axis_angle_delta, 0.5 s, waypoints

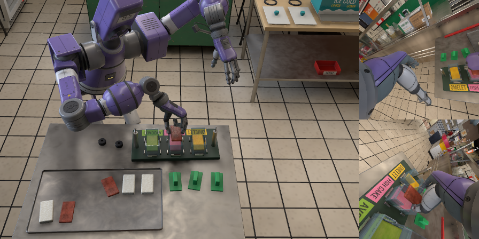R 522 86 932, 32 -17 -93, 46 89 -1, 23, tips 14 20 124, 15 73 125, 6 43 69, -10 41 62. L 500 295 1132, 0 0 -100, -100 0 0, 96, tips 15 12 123, 21 -106 124, 4 -106 125, -13 -107 122. Base. Camera 1419 -445 2019, -61 37 -70, 50 87 3

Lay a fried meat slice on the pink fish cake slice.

right position: -0.1 -0.1 -1.0; rotation: 0.81 -0.18 0.56 0.4; gripper: 0.8; thumb: 0.1 0.3 -0.1; index: 0.0 -0.3 -0.1; middle: 0.0 0.0 0.0; ring: 0.0 0.0 0.0
left position: 0.0 0.0 0.0
base: 0.0 0.0 0.0
